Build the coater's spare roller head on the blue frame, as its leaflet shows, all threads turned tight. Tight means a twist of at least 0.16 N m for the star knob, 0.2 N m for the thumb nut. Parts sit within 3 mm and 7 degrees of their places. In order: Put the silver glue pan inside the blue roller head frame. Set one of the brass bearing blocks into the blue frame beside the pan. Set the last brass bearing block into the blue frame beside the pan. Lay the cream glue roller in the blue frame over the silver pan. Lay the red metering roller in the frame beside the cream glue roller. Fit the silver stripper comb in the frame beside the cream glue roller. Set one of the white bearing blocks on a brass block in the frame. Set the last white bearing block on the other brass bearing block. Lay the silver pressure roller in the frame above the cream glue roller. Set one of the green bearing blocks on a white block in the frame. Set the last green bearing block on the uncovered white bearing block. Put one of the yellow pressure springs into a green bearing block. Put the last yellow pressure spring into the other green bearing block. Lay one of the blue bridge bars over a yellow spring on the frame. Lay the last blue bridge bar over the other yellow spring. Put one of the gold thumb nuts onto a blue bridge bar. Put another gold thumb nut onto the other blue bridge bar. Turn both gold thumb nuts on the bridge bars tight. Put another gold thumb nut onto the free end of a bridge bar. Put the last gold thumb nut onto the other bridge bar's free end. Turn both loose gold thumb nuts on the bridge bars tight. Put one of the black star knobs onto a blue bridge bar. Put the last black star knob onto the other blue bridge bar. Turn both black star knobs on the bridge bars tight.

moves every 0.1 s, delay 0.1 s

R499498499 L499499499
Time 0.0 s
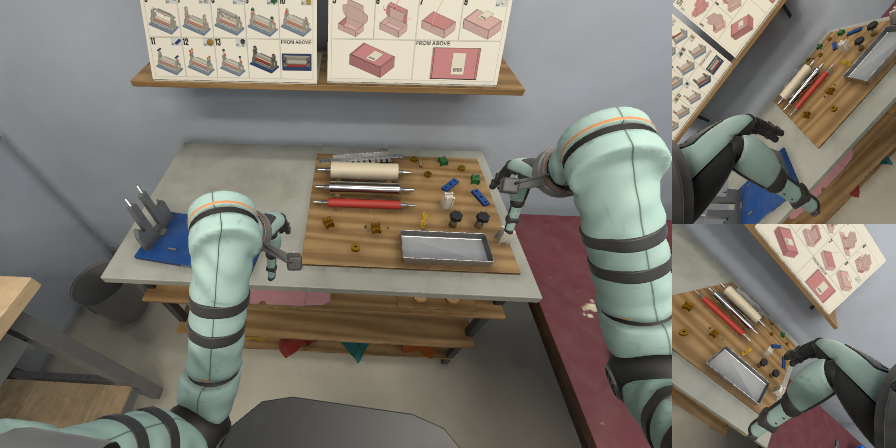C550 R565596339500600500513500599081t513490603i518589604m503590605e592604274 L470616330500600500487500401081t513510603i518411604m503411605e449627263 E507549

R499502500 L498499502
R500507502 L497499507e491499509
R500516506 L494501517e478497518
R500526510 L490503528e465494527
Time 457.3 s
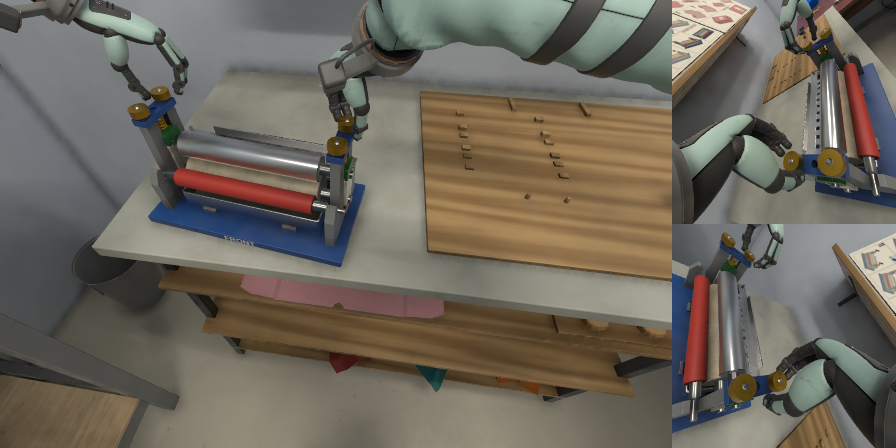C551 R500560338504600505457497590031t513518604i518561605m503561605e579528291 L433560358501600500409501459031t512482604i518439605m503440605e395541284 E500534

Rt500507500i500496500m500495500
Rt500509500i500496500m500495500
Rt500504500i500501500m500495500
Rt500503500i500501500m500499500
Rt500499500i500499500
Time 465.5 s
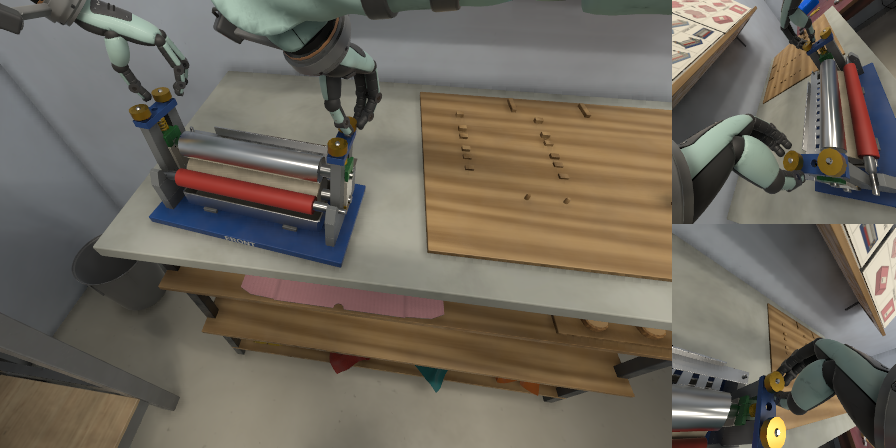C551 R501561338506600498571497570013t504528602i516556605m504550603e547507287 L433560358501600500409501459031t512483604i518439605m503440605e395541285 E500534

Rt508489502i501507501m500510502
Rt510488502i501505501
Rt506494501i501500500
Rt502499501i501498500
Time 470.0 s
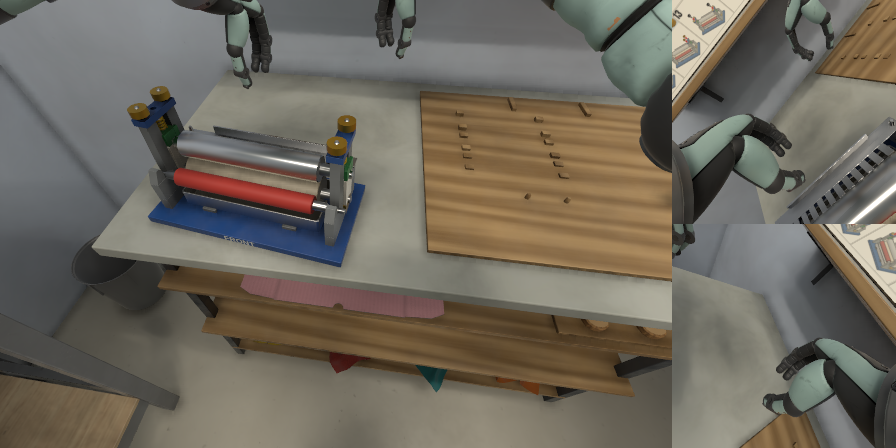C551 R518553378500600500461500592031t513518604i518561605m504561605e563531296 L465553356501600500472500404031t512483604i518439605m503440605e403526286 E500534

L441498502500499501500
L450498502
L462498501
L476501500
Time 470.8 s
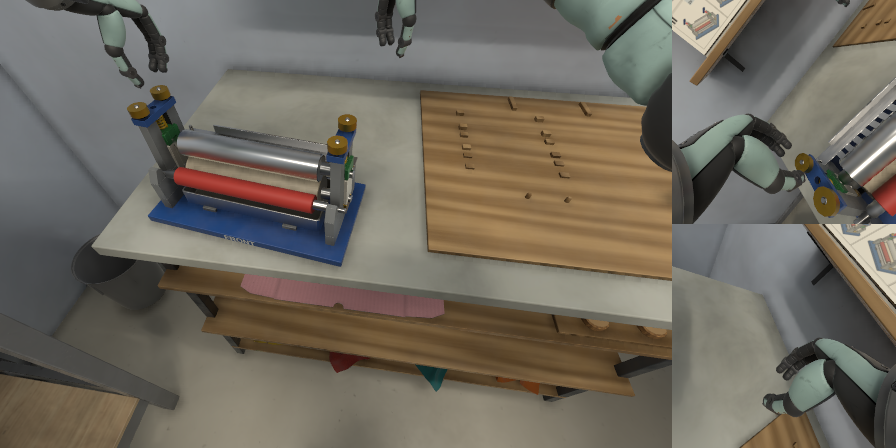C551 R518552378500600500461500592031t513518604i518561605m504561605e563530296 L432553358500600500473500404031t512483604i518439605m503440605e387530275 E500534

hold
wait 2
L502498499
hold
L502498498
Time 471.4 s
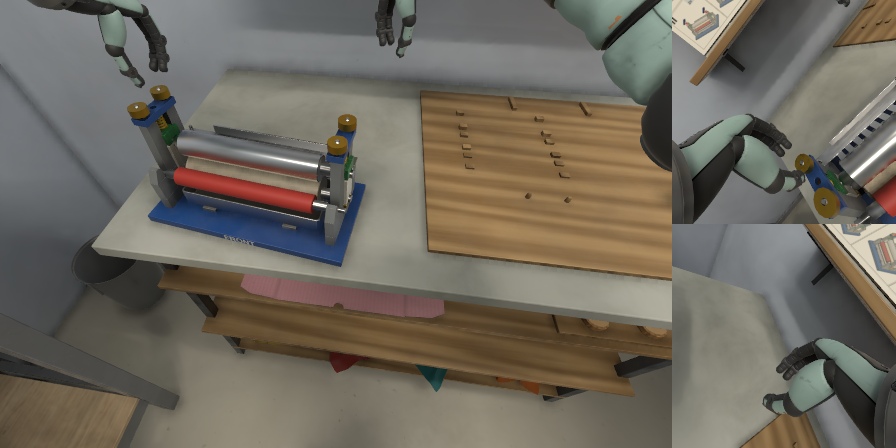C551 R518552378500600500461500592031t513518604i518561605m504561605e563530296 L432553358500600500473500404031t512483604i518439605m503440605e387530275 E500534

hold
hold
L500505499501493500500
L500512499501487500500
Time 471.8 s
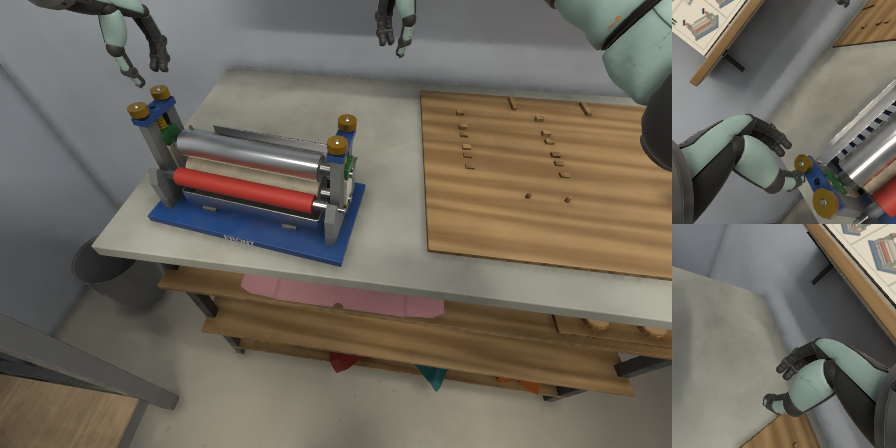C551 R518552378500600500461500592031t513518604i518561605m504561605e563530296 L432553358500600500475500403031t512483604i518439605m503440605e387530275 E500534

L501514498500487500500
L501512498500490500500
L501506499500495500500
L501501499
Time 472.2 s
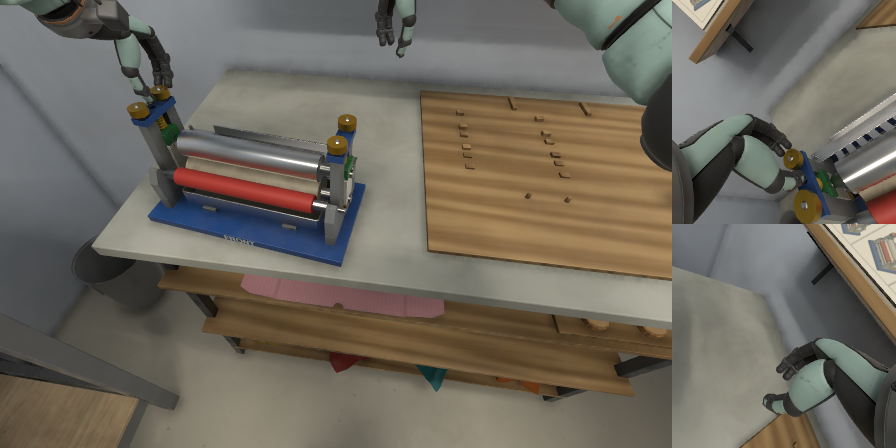C551 R518552378500600500461500592031t513518604i518561605m504561605e563530296 L432560358500600501492501400031t512483604i518439605m503440605e386530275 E500534

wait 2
Lt500498500i500502500m500502500
Lt500492500i500507500m500505500
Lt500490500i500509500
Lt500496500i500504500m500505500
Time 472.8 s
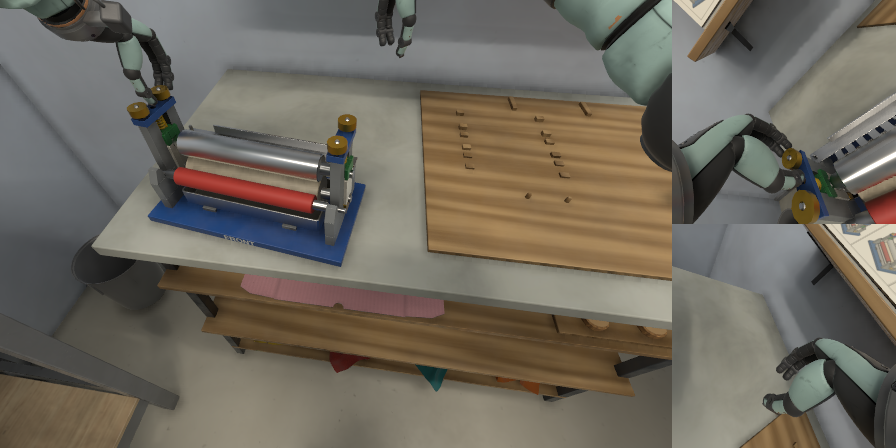C551 R518552378500600500461500592031t513518604i518561605m504561605e563530296 L432560358500600501492501400027t513481604i518441605m503441605e386531275 E500534

Lt500502500i500499500m500505500
Lt501494499i499505499m501501500
Lt502479493i499514495m501505497
Lt504466485i499523491m501508495
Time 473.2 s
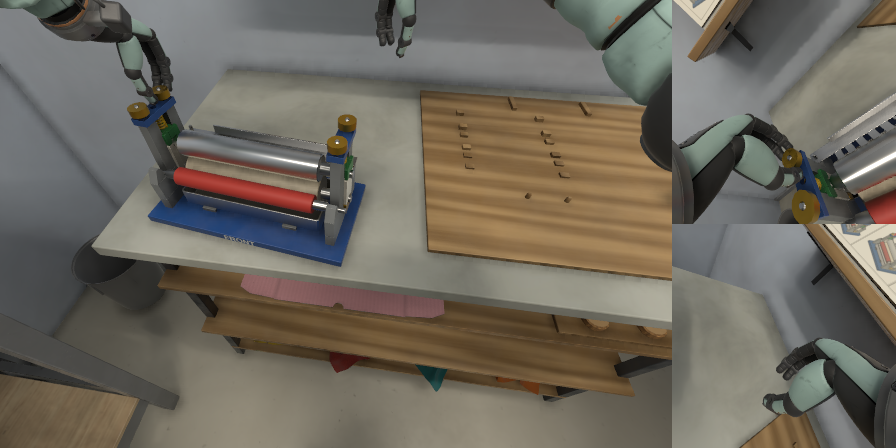C551 R518552378500600500461500592031t513518604i518561605m504561605e563530296 L432560358500600501492501400021t512478604i518444605m503447605e386531275 E500534

Lt505464482i499524489m500510495
Li497524489
L502497499500504500500t506466483m500509497
L501498499500522500500t507469485i497523490m501507498
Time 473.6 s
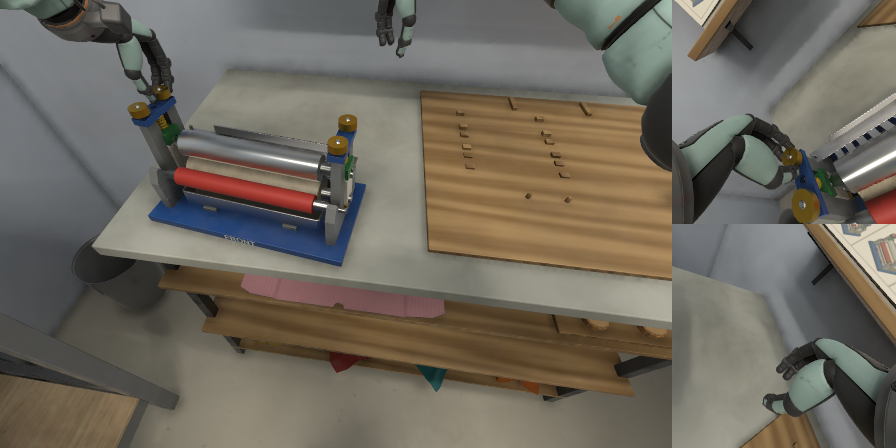C551 R518552378500600500461500592031t513518604i518561605m504561605e563530296 L432560358500600500492501400014t511474604i519446605m503449603e386531275 E500534

L501498499500542500500
L502498499500550500500t505471486i497521491m501506498
L503498499500552500500t501474489i497520492m500503499
R503498497 L504498498500553500500t497477491i496519493m500500499
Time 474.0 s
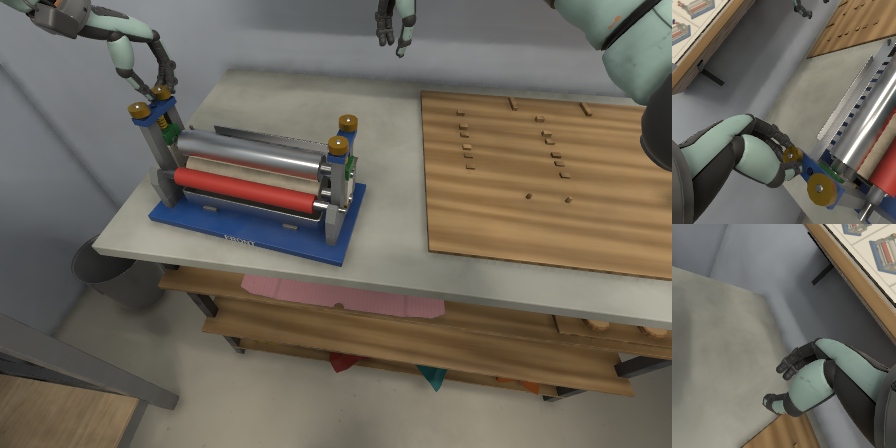C551 R518552378500600500461500592031t513518604i518561605m504561605e564530295 L432560358500600500444500417013t518474604i521445606m504452603e387536276 E500534

L503498499500551500500t494481493i492516494m500499500
L503497499501543500500t491485495i495515495
L504497497501533500500t487489496i497515495m501496501
L504497496500519501500t483491497i499515496m501494502
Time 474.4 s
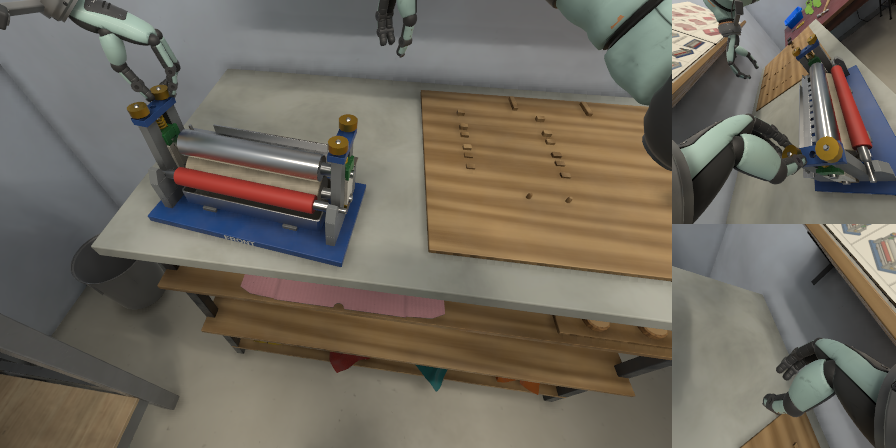C551 R518552377500600500461500592031t513518604i518561605m504561605e564530295 L432560358501600500403501476010t525470603i518443606m503454603e399539286 E500534

Li499514496
Lt483490496i500516495
Lt490487495i499518494
Lt497491497i499514496m500495502
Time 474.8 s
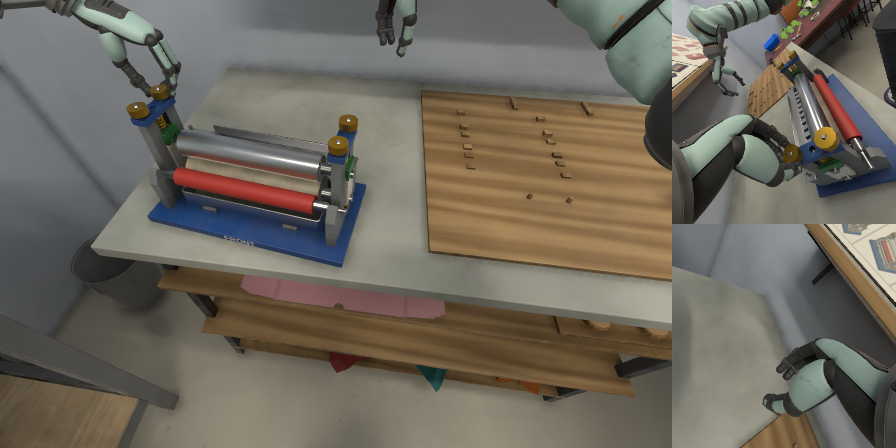C551 R518552377500600500461500592031t513518604i518561605m504561605e564530295 L432560358501600500400501492011t512472604i518442606m503454602e405537289 E500534

Lt505500501i499503500m500499501
Lt509502502i501496501m500504499
Lt509502501i501495500m500503498
Lt508502500i501495500m500501498
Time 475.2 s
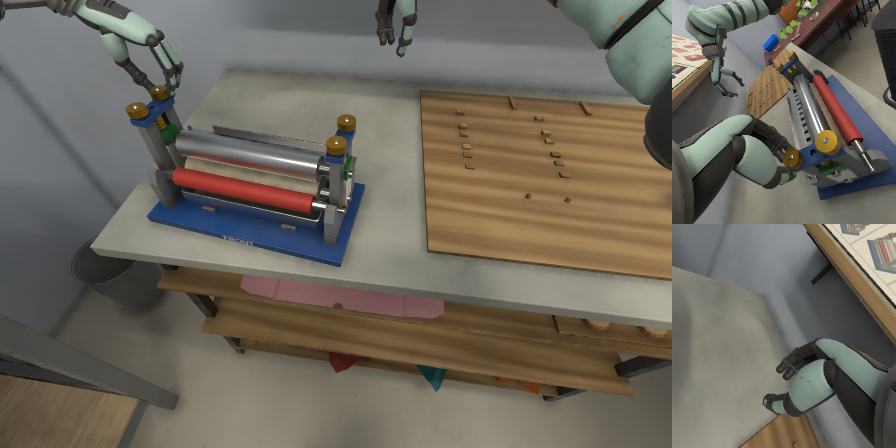C551 R518552377500600500461500592031t513518604i518561605m504561605e564530295 L432560358501600500400501492014t507473604i517444606m503451604e405537289 E500534

Lt506502500i500496500m500500499
Lt505505500i500495500m500494500
Lt503506500i500497500m500490501
Lt500505500i500500499m500488501
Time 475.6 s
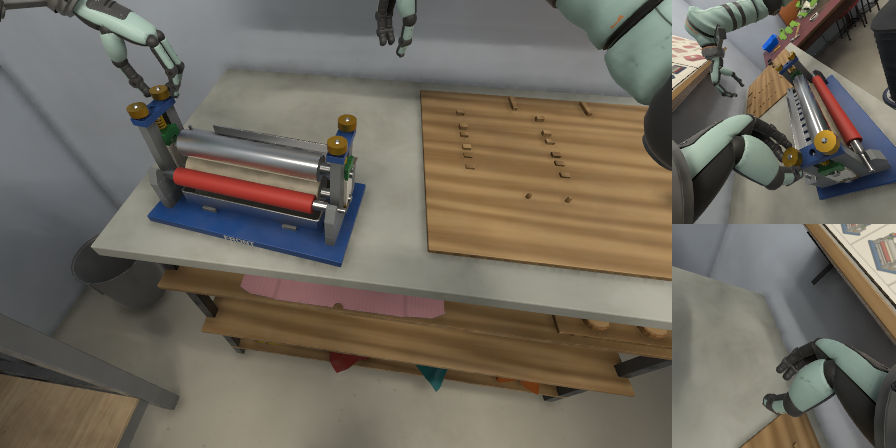C551 R518552377500600500461500592031t513518604i518561605m504561605e564530295 L432560358501600500400501492022t514478604i518439606m503449604e405537289 E500534

L501499498m500492501
Lt498501500i500502500m500497501
hold
Lm500501500
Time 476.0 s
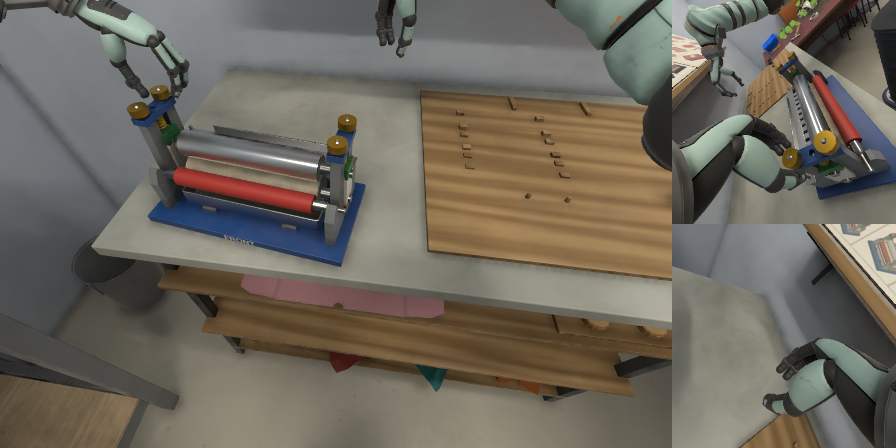C551 R518552378500600500461500592031t513518604i518561605m504561605e563530295 L432560358500600500400500492032t514483604i518438605m503438605e405537290 E500534

hold
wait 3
L500499497
hold
hold
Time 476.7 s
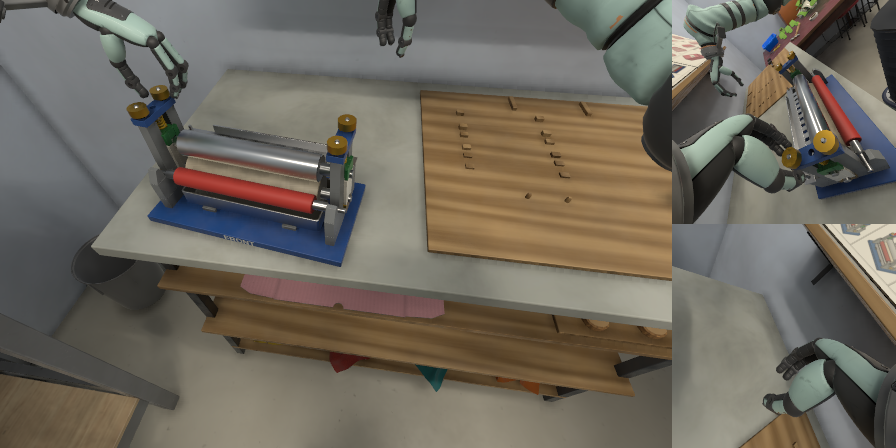C551 R518552378500600500461500592031t513518604i518561605m504561605e563530295 L432560358500600500400500492031t513483604i518439606m503439605e405537290 E500534

hold
L501496498
L502493498e511501505
L502488497e512499505
L504485497500498500500e510497504
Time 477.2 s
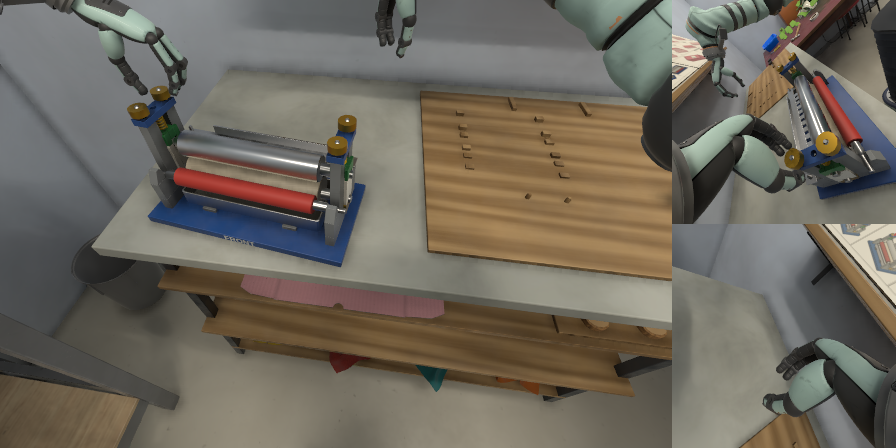C551 R518552378500600500461500592031t513518604i518561605m504561605e563531295 L432558358500600500400500492031t513483604i518439606m503439605e406538290 E500534

L512485497500494500500e505501501
L521487496500489500500
L532491496500483500500
L543495495500478500500
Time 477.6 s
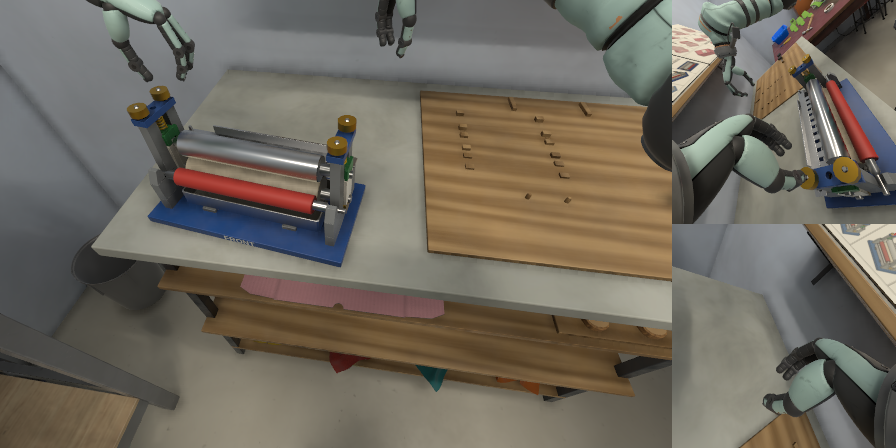C551 R518552378500600500461500592031t513518604i518561605m504561605e563530295 L439553358500600500402500480031t513483604i518439606m503439605e406538290 E500534

L552497495500473500500
L558498496501469499500
L561498495501468499500
L561498495500469499500
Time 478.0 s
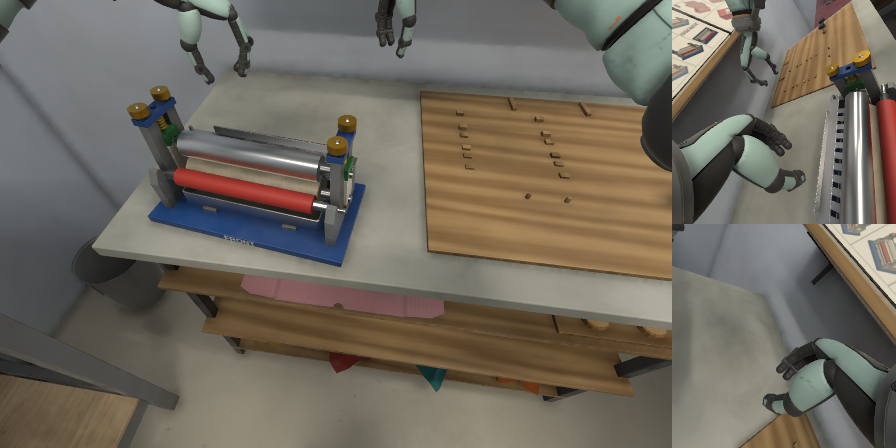C551 R518552378500600500461500592031t513518604i518561605m504561605e563531295 L462553356500600500420500441031t513483604i518439606m503439605e404539289 E500534

L560498495500469499500
L557498495501470500500
L548498496501475500500
L538498497501480500500
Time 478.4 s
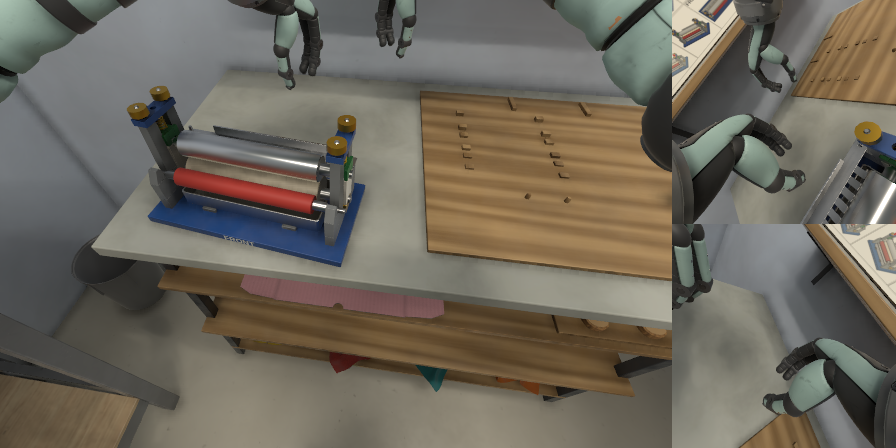C551 R518552378500600500461500592031t513518604i518561605m504561605e563531296 L487552355500600500454500411031t513483604i518439606m503439605e416532293 E500534

L526498497501486500500
L515498497501491500500
L506499498
hold
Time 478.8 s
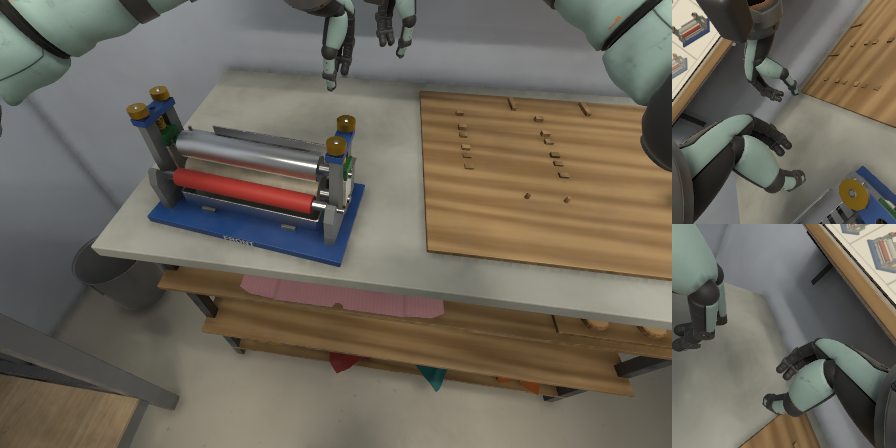C551 R518552378500600500461500592031t513518604i518561605m504561605e563531296 L497552354500600500472500404031t513483604i518439606m503439605e427527295 E500534

hold
hold
L500498498
hold
B500498497
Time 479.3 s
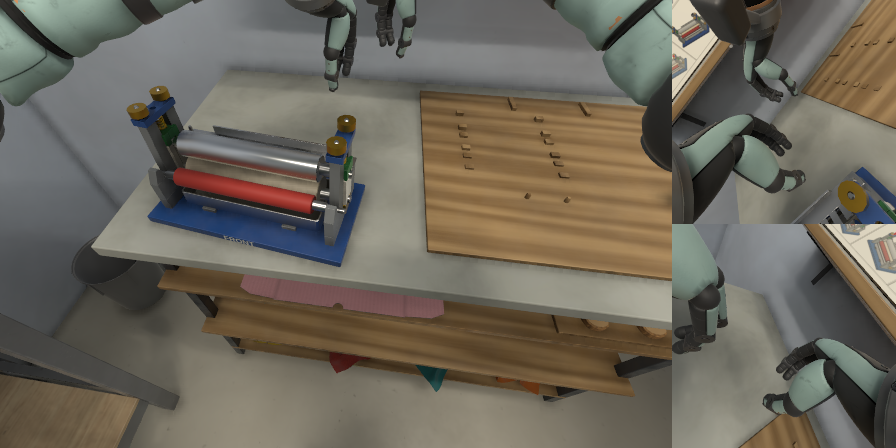C551 R518552378500600500461500592031t513518604i518561605m504561605e563531295 L497552354500600500471500404031t513483604i518439606m503439605e428527295 E500534

B502491487
B503482473
B504472460
B505464448
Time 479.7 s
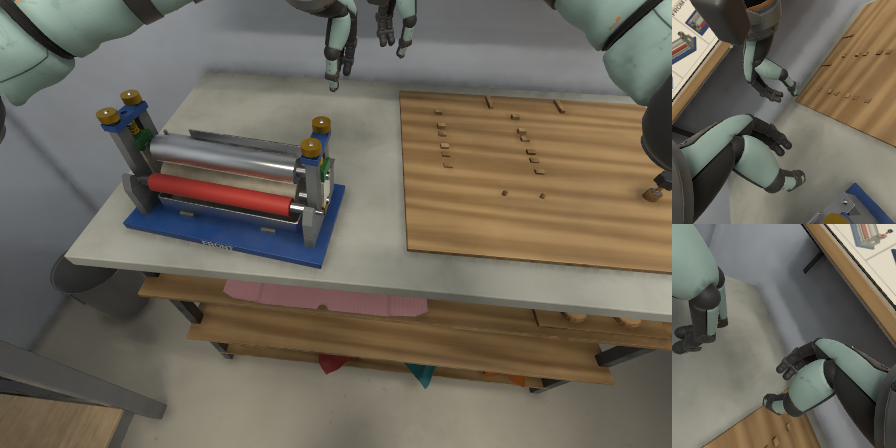C551 R519552378501600500461501592031t513518604i518561605m504561605e562531296 L498553354500600500471501404031t513483604i518439606m503439605e427527294 E500534

B506458439
L501498498500499500500 B506454433
B506451429
B506451428
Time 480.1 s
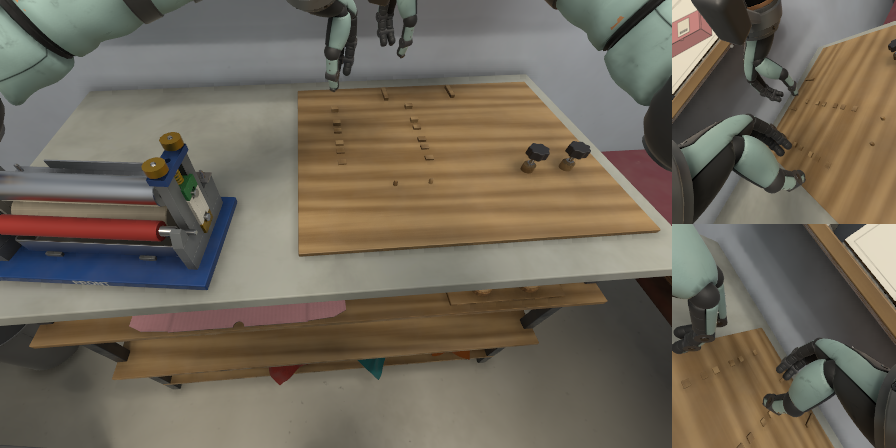C551 R518552377500600500461500592031t513518604i518561605m504561605e558530296 L497553354500600500472500404031t513483604i518439606m503439605e423527292 E500534

B506453431
B505456436
B505461444
B504469455
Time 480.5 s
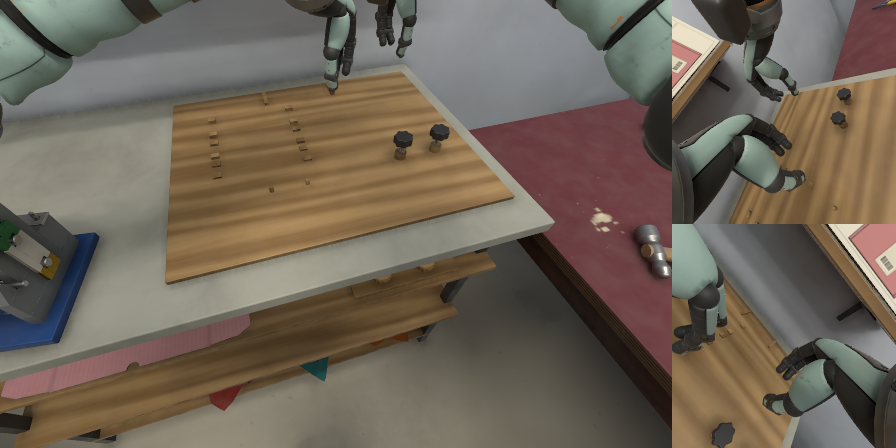C551 R518552377499600500461500592031t513518604i518561605m504561605e558530296 L497553354499600500472500404031t513483604i518439606m503439605e422527292 E500534

B503478467
L495498498 B502488481
hold
hold
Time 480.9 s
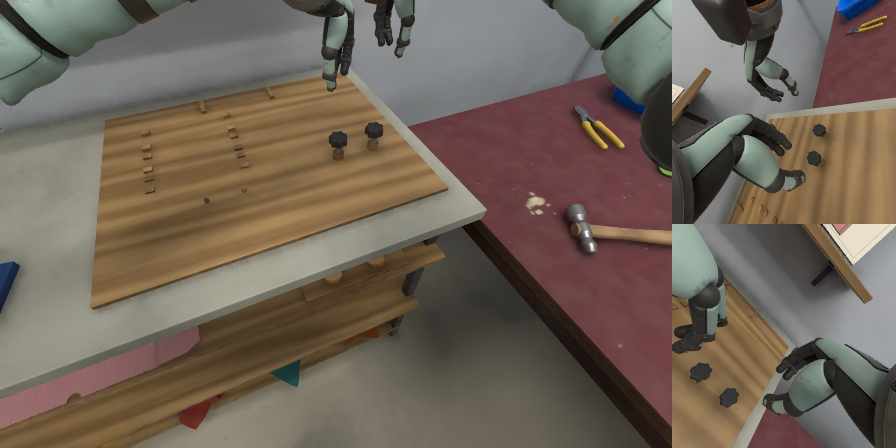C551 R517552378499600500461500592031t513518604i518561605m504561605e561530296 L496552354499600500472500404031t513483604i518439606m503439605e425527294 E500534

hold
hold
hold
R501504498500499500500t500495500i500505500m500505500
